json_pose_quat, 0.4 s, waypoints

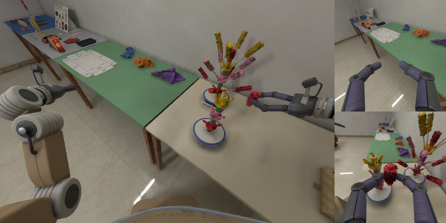R 409 -373 297, 71 57 -41, 63 -78 1, 22, tips 0 -20 146, 0 19 146. L 564 378 295, 88 18 -44, 15 -98 -10, 41, tips 0 29 146, 0 -28 147. Base. Head -6 49. Camera 98 -10 623, 66 -7 -75, -10 -99 0
{"right": {"position": [0.409, -0.373, 0.297], "rotation": [0.179, -0.791, -0.280, -0.514], "gripper": 0.022, "thumb": [0.000, -0.020, 0.146], "index": [0.000, 0.019, 0.146]}, "left": {"position": [0.564, 0.378, 0.295], "rotation": [0.082, -0.848, -0.036, -0.522], "gripper": 0.041, "thumb": [0.000, 0.029, 0.146], "index": [0.000, -0.028, 0.147]}, "base": [0.000, 0.000, 0.000], "head": [-0.100, 0.849]}

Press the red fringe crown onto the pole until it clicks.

{"right": {"position": [0.404, -0.322, 0.347], "rotation": [0.264, -0.734, -0.402, -0.479], "gripper": 0.007, "thumb": [0.000, -0.011, 0.143], "index": [0.000, 0.006, 0.142]}, "left": {"position": [0.565, 0.378, 0.294], "rotation": [0.080, -0.849, -0.037, -0.521], "index": [0.000, -0.029, 0.147]}, "base": [0.001, 0.000, -0.001], "head": [-0.102, 0.850]}
